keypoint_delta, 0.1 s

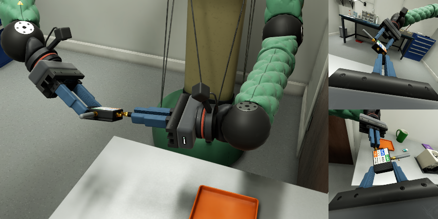R -153 406 558, 71 46 -53, -29 -50 -82, 49. L -49 409 538, -95 10 29, 28 -4 96, 8. Camera 552, 0 59 81, 100 0 0

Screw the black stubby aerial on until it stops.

R500500500497495492503505508 L500500499499510492502490511
